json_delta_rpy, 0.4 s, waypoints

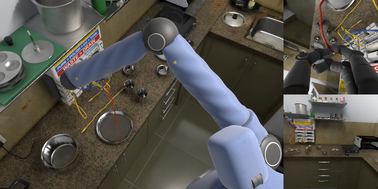R 883 -86 437, 22 -56 -80, 77 60 -21, 0, tips 0 -11 169, 15 9 175, -15 -25 119. Base. Camera 128 312 1502, 41 -37 -83, -67 -74 0

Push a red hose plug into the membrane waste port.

{"arm": {"position": {"x": -1.5, "y": 0.1, "z": -4.4}, "rotation": {"roll": 0.0, "pitch": -0.4, "yaw": -0.2}, "thumb": {"thumb_x": 0.0, "thumb_y": 14.8, "thumb_z": -9.3}, "index": {"index_x": 0.0, "index_y": -19.8, "index_z": -10.1}, "middle": {"middle_x": 0.0, "middle_y": -0.5, "middle_z": 0.0}}, "base": {"forward": -0.2, "left": 0.6, "turn_left": 0.0}}
